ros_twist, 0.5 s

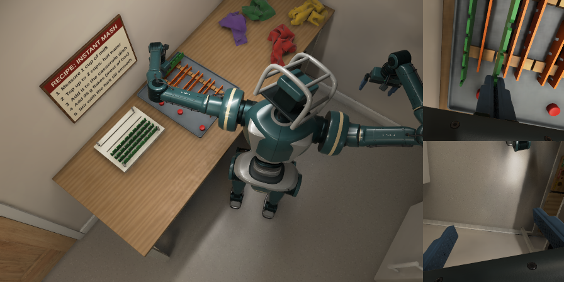R 313 -365 1161, 0 0 -100, 0 100 0, 110. L 315 660 911, -1 1 -100, -36 -93 -1, 3. Base. Camera -610 72 2379, 38 14 -91, 27 -96 -3

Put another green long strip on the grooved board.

right_twist: {linear: {x: 0.000, y: 0.000, z: 0.000}, angular: {x: 0.00, y: 0.00, z: 0.00}}
right_gripper: {position: 0.110}
left_twist: {linear: {x: -0.226, y: 0.070, z: 0.010}, angular: {x: -0.01, y: 0.01, z: -0.02}}
left_gripper: {position: 0.000}
cmd_vel: {linear: {x: 0.000, y: 0.000}, angular: {z: 0.000}}
